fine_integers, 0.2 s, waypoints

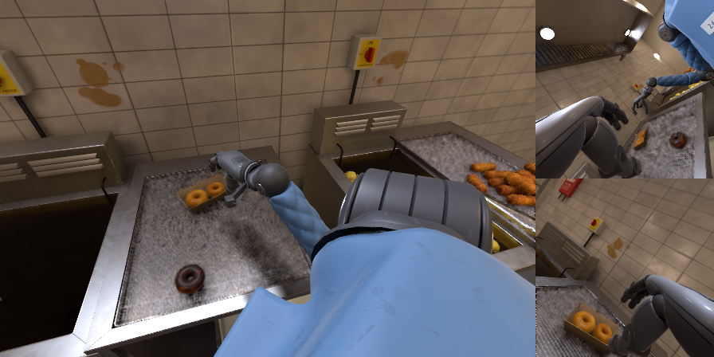R 445 -459 191, 52 -15 -84, 77 -34 54, 59, tips 17 9 124, 27 84 125, 6 85 125, -13 40 67. L 481 20 262, -1 -65 -76, 9 76 -65, 60, tips 16 -8 124, 27 -85 124, 6 -85 125, -13 -40 67. Camera 75 -75 611, 39 -67 -63, -86 -50 0
44506,-45863,19133,22162,14730,4995,5936,1669,865,12370,2699,8442,12457,560,8459,12473,-1308,4004,6687,48125,2045,26186,1399,29183,-10787,5981,1629,-835,12354,2701,-8463,12441,560,-8468,12463,-1313,-4047,6663

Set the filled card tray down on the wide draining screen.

44533,-45953,18991,22160,14733,4997,5956,1682,858,12371,2678,8466,12457,560,8481,12476,-1310,4004,6698,48119,2066,26184,1396,29185,-10783,5946,1644,-845,12357,2658,-8451,12438,560,-8488,12465,-1329,-3995,6621
